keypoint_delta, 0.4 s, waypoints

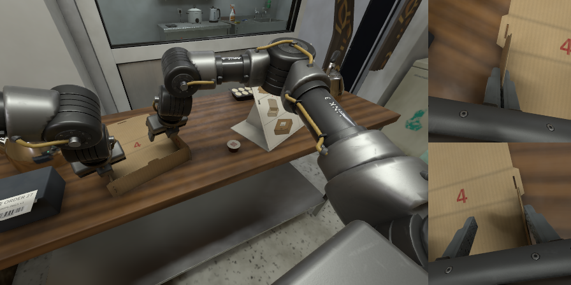R -175 380 495, -38 82 44, 80 5 60, 71. L -323 408 366, -34 84 43, 79 1 61, 1. Base. Head -29 40. Camera 440, 0 65 76, 100 0 0

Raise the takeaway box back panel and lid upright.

R503490504503499501496499496 L501505502499500496506500502 B500500500
